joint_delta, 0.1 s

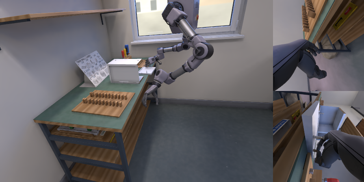R joints -6 18 87 97 -49 -150, 478 -218 832, 86 18 -48, -8 97 22, 0, tips 15 37 107, 21 53 109, 5 45 63, -12 43 55, -28 40 50. L joints -52 24 105 -39 -55 60, 108 501 816, -31 47 -83, -88 -48 6, 65, tips 15 -6 124, 24 -87 125, 5 -87 125, -14 -86 122, -36 -87 109. Torso joints 559. Base. Camera -267 1323 1417, 45 -76 -47, -88 -45 -11

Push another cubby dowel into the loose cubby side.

R498502498505500495500t502506498i499493495m500500500r500500500l500500500 L499500500499500501499t500500500i500500500m500500500r500500500l499500499 B500500500
